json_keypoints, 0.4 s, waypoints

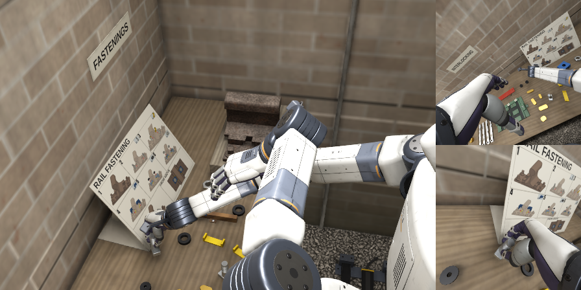R 768 -196 77, 16 18 -97, 75 -66 1, 13, tips 15 31 124, 24 59 126, 6 60 125, -10 41 58, -22 41 52. L 448 -69 503, 0 0 -100, -100 0 0, 96, tips 15 12 123, 21 -106 124, 4 -106 125, -13 -107 122, -28 -104 102. Base. Camera 310 578 1223, 21 -72 -66, -97 -24 -6
{"right": {"points": [748.4, -217.2, 193.9, 755.1, -185.1, 77.3, 780.2, -207.1, 77.4], "thumb": [15.1, 31.3, 124.1], "index": [24.3, 59.1, 125.5], "middle": [6.3, 60.4, 125.4], "ring": [-9.9, 41.0, 57.8], "little": [-21.6, 40.6, 52.4]}, "left": {"points": [447.9, -68.5, 622.6, 389.7, -68.6, 502.7, 505.7, -68.5, 502.5], "thumb": [15.0, 12.0, 123.1], "index": [21.1, -105.6, 124.2], "middle": [3.9, -106.2, 125.3], "ring": [-12.6, -106.9, 121.5], "little": [-28.2, -104.4, 102.2]}, "base": [0.0, 0.0, 0.000]}

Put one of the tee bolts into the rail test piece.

{"right": {"points": [747.9, -216.5, 274.7, 759.3, -188.5, 158.1, 774.7, -202.0, 158.2], "thumb": [16.1, 44.8, 120.1], "index": [22.6, 52.6, 123.0], "middle": [6.3, 53.9, 122.4], "ring": [-9.8, 42.9, 55.7], "little": [-21.3, 40.9, 51.7]}, "left": {"points": [446.2, -68.4, 623.1, 388.2, -68.3, 503.1, 504.2, -68.3, 503.1]}}
